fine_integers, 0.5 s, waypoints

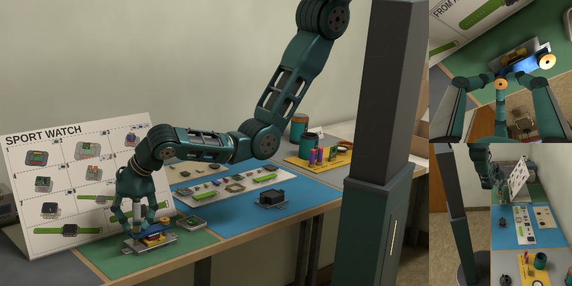R 335 406 58, 0 0 -100, -97 -25 0, 26, tips 0 -22 152, 19 11 152, -17 10 152. Base. Camera -474 1323 694, 51 -80 -32, -83 -56 5
33528,40581,5843,24833,-19157,-20,2561,0,-2177,15213,1853,1070,15172,-1745,1007,15176,0,0,0

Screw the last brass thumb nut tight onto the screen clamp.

33612,40606,5867,21015,-23279,46,558,0,-1142,14797,541,363,14571,-429,298,14574,-1,0,0
